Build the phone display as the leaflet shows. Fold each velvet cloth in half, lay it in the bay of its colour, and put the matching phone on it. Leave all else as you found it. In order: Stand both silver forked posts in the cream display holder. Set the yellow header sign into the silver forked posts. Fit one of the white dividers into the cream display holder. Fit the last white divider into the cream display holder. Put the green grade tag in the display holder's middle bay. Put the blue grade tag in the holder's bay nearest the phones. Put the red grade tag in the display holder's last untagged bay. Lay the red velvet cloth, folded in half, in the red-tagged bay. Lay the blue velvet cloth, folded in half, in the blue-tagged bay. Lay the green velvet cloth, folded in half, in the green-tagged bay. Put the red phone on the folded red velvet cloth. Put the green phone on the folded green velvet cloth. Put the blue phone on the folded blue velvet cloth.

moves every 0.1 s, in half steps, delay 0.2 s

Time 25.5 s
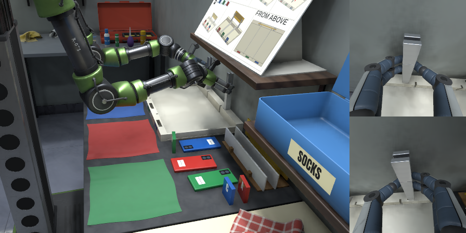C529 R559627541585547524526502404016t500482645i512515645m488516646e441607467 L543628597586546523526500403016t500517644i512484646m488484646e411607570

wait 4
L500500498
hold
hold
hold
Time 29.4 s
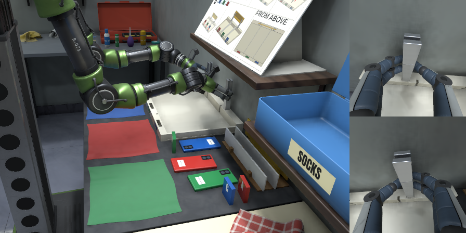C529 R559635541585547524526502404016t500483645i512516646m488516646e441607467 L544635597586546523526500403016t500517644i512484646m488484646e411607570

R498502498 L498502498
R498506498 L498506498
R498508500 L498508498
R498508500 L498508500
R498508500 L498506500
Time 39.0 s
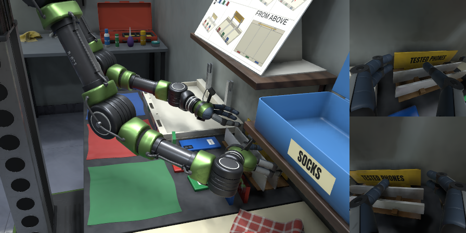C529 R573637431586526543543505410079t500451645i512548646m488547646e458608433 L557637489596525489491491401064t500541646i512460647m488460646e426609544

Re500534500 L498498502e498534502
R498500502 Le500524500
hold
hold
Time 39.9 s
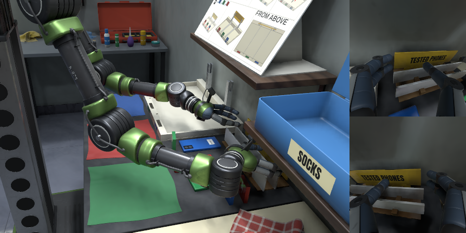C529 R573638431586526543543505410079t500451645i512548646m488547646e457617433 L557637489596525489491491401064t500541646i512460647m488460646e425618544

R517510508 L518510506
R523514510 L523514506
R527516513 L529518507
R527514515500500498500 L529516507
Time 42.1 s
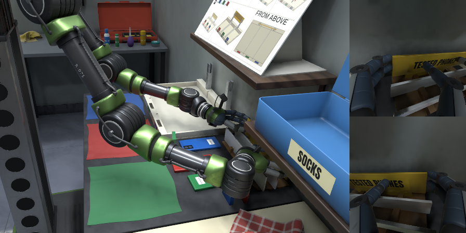C529 R583643437587525543543505410080t500451645i512548646m488548646e465613433 L569643488596525489491491401065t500541646i512459647m488459646e437611541

Ri500499501
R498496504i500498501m500498501 Li500502500
Lm500502500
Ri500497500
R498498504i500496500m500497500 L498496498i500503500
R497498506m500496500 L498496496m500503500
R495498508i500496500 L499496494
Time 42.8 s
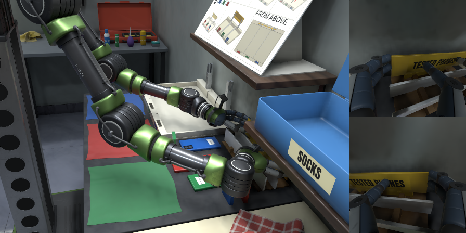C529 R582643437587525543543505410081t500451645i512550647m488550647e464614433 L569643488596525489491491401066t500541646i512458647m488458646e437611541

Ri500495500 L499498494498502498500i500504500
R495498508m500495500 L499498494i500505500m500505500
R497498508i500494500 Li500506500
R497496508i500493500m500494500 L498494496i500507500
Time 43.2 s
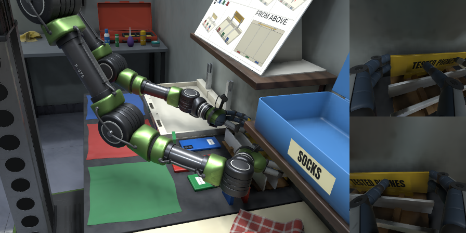C529 R582643438587525543543505410082t500451645i512551646m488550647e464614434 L569643488596524489491491401067t500541646i512457647m488457646e437610541

R497492508i500492500m500493500 L498490496m500507500
R497486506i500491500m500492500 L498484496i500508500m500508500
R497480506m500491500 L496478496i500509500
R495474506i500490500 L496472498m500509500
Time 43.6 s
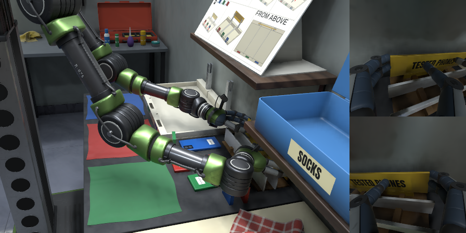C529 R582642438587525543543505410083t500451645i512551646m488551646e464614434 L569643487596524489491491401067t500541646i512457647m488457647e438610541

R495470508i500489501m500490501 L496468498i500510499
R495468508i500489501 L496466496m500510500
R495468508i500488501m500490501 L496466496i500510499
R495470508m500489500 L496468496i500510499m500510500
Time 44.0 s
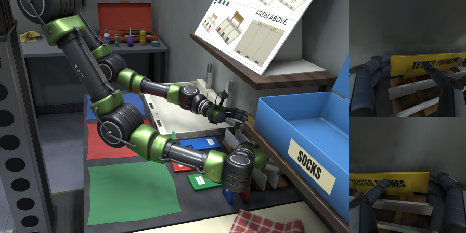C529 R582639438587525543543505410082t500451645i512551646m488550646e463615434 L569639488596524489491491401066t500541646i512458647m488457647e437611541

R495472508i500487500 L497470494
R495480508m500489500 L497478494m500510500
R495486508i500487500m500489500 L497484494500502500500i500510500m500511500
Ri500486500m500491500 Li500510500m500511499
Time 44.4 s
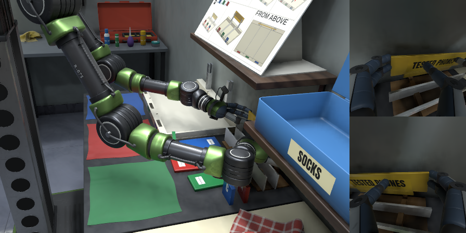C529 R582634438587525542543505410081t500451645i512550647m488549647e462615434 L569634488596524489491491401066t500541646i512458646m488458647e436612541

Ri500485500m500494500
Rm500495500
Ri500484500 Lm500511499
Li500506500m500511499
Ri500483499m500496499 Lm500512499
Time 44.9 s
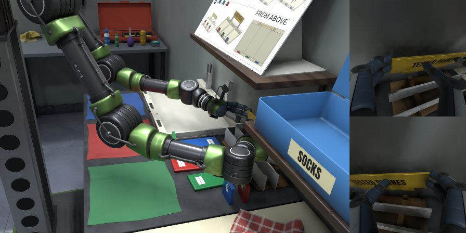C529 R582633438587525543543505410080t500451645i512551647m488545647e462615434 L569634488596524489491491401064t500541646i512462647m488459647e435612541

R495500508500498502500i500482499 L498496496500502500500i500505499
R495500508500498504500m500497500 L498496496498502502500i500504499
R495500508499500506500i500482499m500498500 L498496496497502506500
R495500510497500508500 L498498496497502508500i500503500
R495502510497500508500i500482499m500499500 L498498496497502508500
R493504509497498510500i500481499 L496500496497504510500
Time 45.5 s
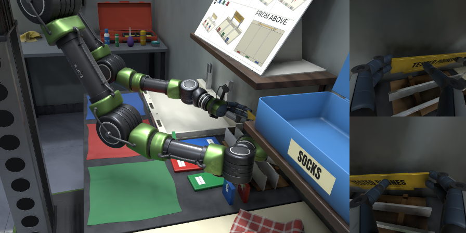C529 R582633438587527542542506409079t500451645i512550646m488545646e462615434 L569634488596526489491490401064t500541646i512462646m488459647e436612541

R493504507497498512500m500501500 L496500496497504510500i500503499m500513498
R493504507497498512500 L496500496497504512500i500502499
R495504510497500512500m500502500 L498500496497502512500m500514498
R495504510497500512500i500480499m500502500 L498500498497502510500
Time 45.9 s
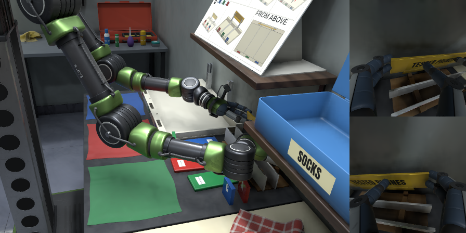C529 R581634438585532541541507409079t500451645i512550646m488545646e462615435 L568635488594532488491489401064t500541646i512461646m488458646e436611541

R495504510497500510500m500502500 L498500498497502510500i500502500m500515499
R495504508497500510500 L498500496495504508500
R495502508497498508500 L498500496497504508500i500501500
R495502508497498506500i500479499 L498498496497502506500m500516499
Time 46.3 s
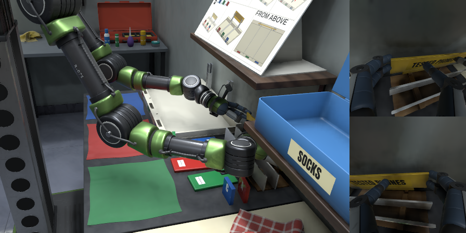C529 R581636438583538540540508409080t500451645i512549646m488547646e462615435 L568636488592537487491487401065t500541646i512461646m488458646e437611542

hold
hold
R495498508500498502500i500479499 L498494496498502500500m500517499
Li500501501
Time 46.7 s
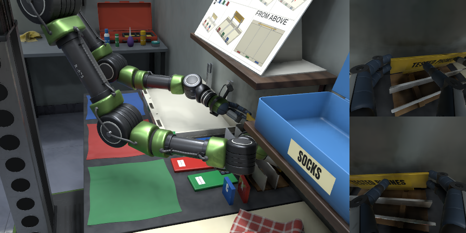C529 R581636438582541539539509408080t500451645i512549646m488547646e463615435 L568637488590540486491486401065t500541646i512460646m488458646e438611542

Ri500478499 Lm500518499
hold
Li500501500
L499496494m500519499
R495500508 L497496494498502502500m500519498
R495502508500498502500i500478499 L497498494m500520498
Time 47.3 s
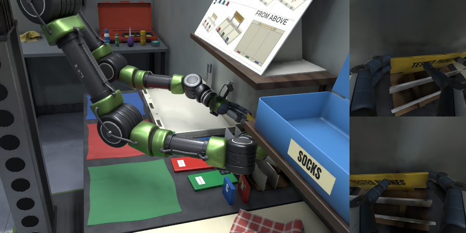C529 R581636438582542539539509408079t500451645i512548646m488547646e463615435 L569636488590540486491485401065t500541646i512460647m488458647e438610542

L497496494498502502500
R495504508500498504500 L499498494i500502499
R495504508 L501500494498502502500m500521497
R497506508 L501502494
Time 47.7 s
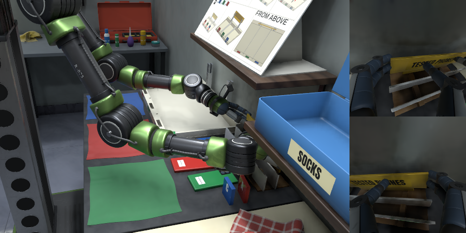C529 R581637438582542539539509408079t500451645i512548646m488547646e463615435 L568637488590541486491485402065t500541646i512459647m488458647e438610542

R497508508498498502500 L501502494
R497508510 L499502494i500501500m500521497
R497508510 L498502496498502502500
R497506510500498502500i500477498 L498502496m500521497
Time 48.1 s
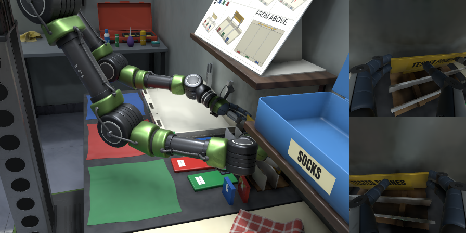C529 R581638437581544539539509408079t500451645i512549647m488547646e463615435 L569638488589542485491484402065t500541646i512460646m488458647e438610542

hold
Li500500499m500521497
Li500499500
Ri500477498 Lm500522497
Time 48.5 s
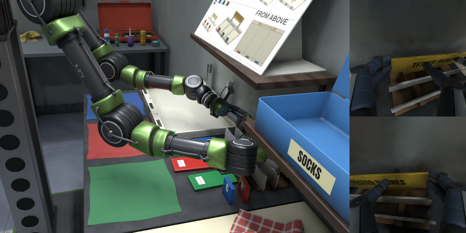C529 R581639438581545538538509408079t500451645i512549647m488547646e463615435 L569639488589543485491484402064t500541646i512460646m488459646e439610542

hold
Ri500476498
R497502510 L499498494
R497504510500498502500 L501500494500502502500
R499506510500498504500 L501502494
R499506510 L501502494498502504500
R499508510500496504500 L501502494m500523497
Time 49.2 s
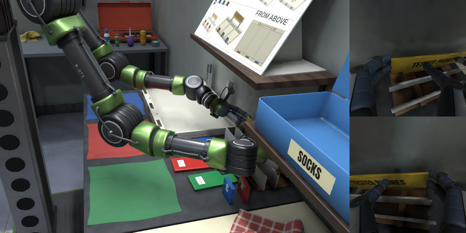C529 R581639438581545538538509408079t500451645i512549646m488547646e463614435 L569640488589544485492484402065t500541646i512459646m488459646e439609542

R499508508 L501500494
R499504506 L500498498498500502500
R498500502500498502500 L498496500
R498500498i500476498 L495494506
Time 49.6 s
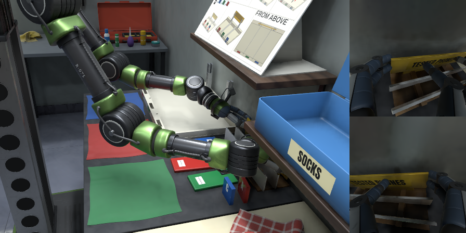C529 R582641438580547539538510408079t500451645i512549646m488547646e464614434 L569641488588546485492484402065t500541646i512459646m488459646e440609541

R499500492t500499500m500501500 L493494509
R499498490500498498500 L493494513498502496500
R499498488501498494500t500498500i500483498m500502500 L491494513501502494500m500517497
R499496494501498488500i500487499 L493494509501502488500m500513497
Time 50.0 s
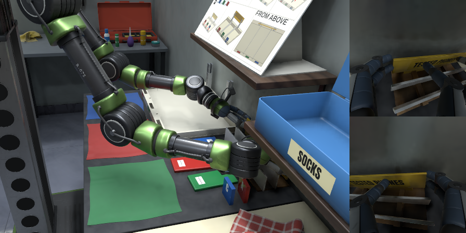C529 R582641436579547539538511408077t500451645i512544647m488547646e465613434 L569641489587546485492483402062t500541646i512459646m488464647e440609542

R498496500502500482500i500492499 L494494503504500484500m500510498
R498494504504500480500t500499500i500496500m500502500 L496496500504500480500m500506499
R497496506504500478500i500499500m500501500 L496496498504498478500m500503500
R499496508504500476500t500498500i500503501m500502500 L496496498504498478500m500501500
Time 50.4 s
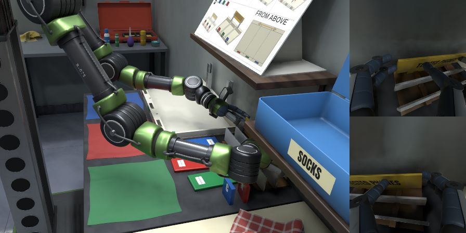C529 R583641435581543539539509409076t500450645i512536646m488549646e465613433 L568641491590542485491485402059t500541646i512459646m488471645e438611543

R499496508504500476500t500499500i500503501m500501500 L496496498504498476500m500499500
R499496508504500476500t500498500i500506501m500502500 L496496498506498477500m500498500
R499494506504500476500i500505500 L496496500506498479500m500497500
R499494506504502478500t500498500i500507500m500502500 L496496502504498480500m500496500
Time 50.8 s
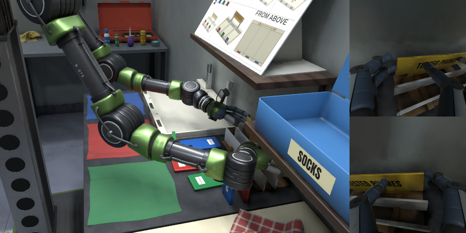C529 R583641436586531540540506409081t500448645i512542647m488550646e464614433 L568640491594531487490488401060t500541646i512459646m488469646e436612543

R498496504504502480500t500498500i500508499m500502500 L496498502504498482500m500493501
R498498504504500484500t500498500m500502500 L496498502504500484500m500493501
R498496504503500486500 L498496502503500486500
R498496504503500490500 L498496502503500490500
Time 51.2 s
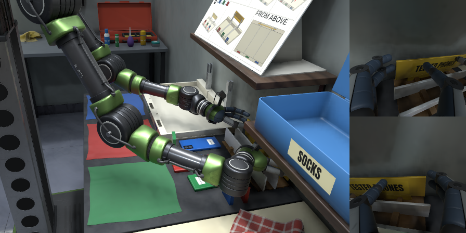C529 R583640436589519540540504409087t500446645i512550647m488552647e463615434 L568640490597520489490492401062t500541646i512459646m488465646e436612542

R498496504503500492500i500501500 L498496502503498492500
hold
R498498502
L496498500
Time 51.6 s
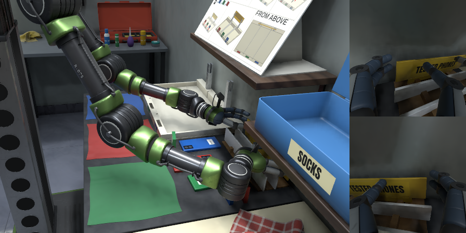C529 R583640437590513541541503409091t500445645i512553647m488553647e463615434 L568640490598514489490495401064t500541646i512459646m488460647e436612542

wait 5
R498496502
hold
hold
hold
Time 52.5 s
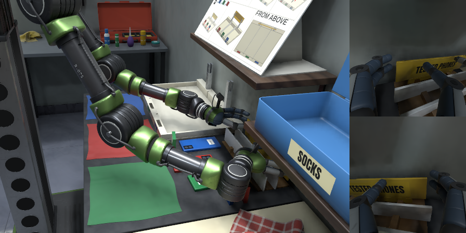C529 R583640437591512541541503409091t500445645i512553647m488553647e463614434 L568640490599513490490495401064t500541646i512459646m488460647e436612542

R498496504 L498498498
R499496506 L499498494
R499498508 L499498490
R497498508 L499498490
R495498510 L499496492
R495496510 L501496492
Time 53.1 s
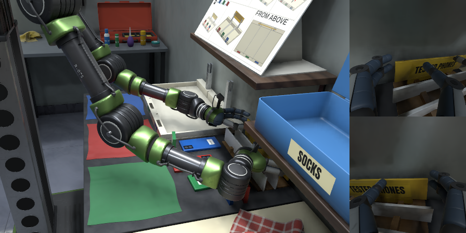C529 R583639438591512541541503409091t500445645i512553647m488553647e463614434 L568640489599513490490495401064t500541646i512459646m488460647e436611541

R495498510 L501496494
R497496510 L501496494
L498496496
R497494506 L498494498
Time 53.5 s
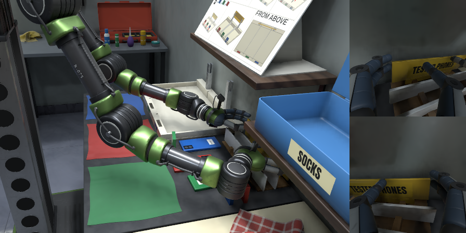C529 R583640439591512541541503409092t500445645i512553647m488555646e462615435 L569640488599513490490495401065t500541646i512459646m488458647e437611541

R496490504m500495501 L498490500m500504499
R496486502 L498486500m500505499
R496480502m500493501 L496480500m500506499
R498476502 L496476500m500507500
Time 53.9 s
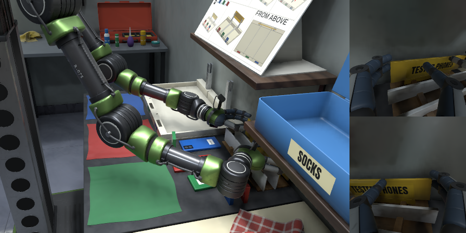C529 R583639439591512541541503409093t500445645i512553647m488558646e462615435 L569639487599513490490495401066t500541646i512459646m488456647e437611540

R498474502m500492501 L496472500
R498474502m500491501 L498472502m500507500
R496474502m500490501 L498474502m500508500
R496478502m500490501 L496478502
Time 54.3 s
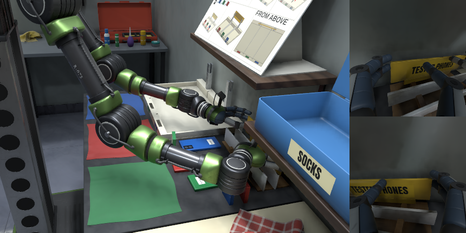C529 R583636439591512541541503409093t500445645i512553647m488558646e461616435 L569636487599513490490496401066t500541646i512459646m488457646e436611540

R496484504m500490501 L496484500m500509500
Rm500490501
Rm500489501 Lm500509500
Lm500510500
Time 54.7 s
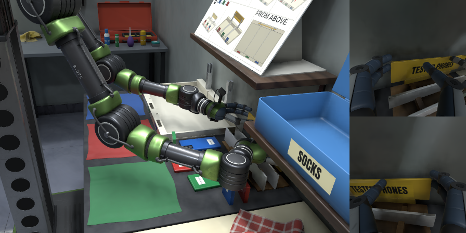C529 R583633439591512541541503409092t500445645i512553647m488556646e461616435 L569633487599513490491495401066t500541646i512459646m488458646e435612541

hold
Rm500488501
Lm500511500
R495498506m500487500 L498496496m500511499
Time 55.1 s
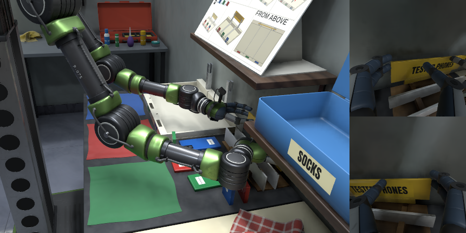C529 R583633439591512540540503409092t500445645i512553647m488556646e461616436 L569633487599513490491496401065t500541646i512459646m488458647e435612541

R495494508 L497492494
R495490508 L497486494m500512499
R495482508m500486501 L494478495
R493472505 L494472495m500513499
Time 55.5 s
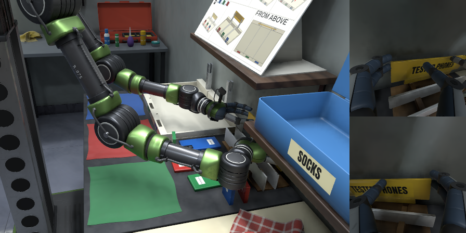C529 R583632439591512540540503409092t500445645i512553647m488556646e460616436 L569633487599513490491496401066t500541646i512459646m488457647e435612541

R491464505m500485501 L492464495m500514499
R490456503m500484501 L492454495
R483452508 L484448498m500515499
R472450515m500483501 L473448505
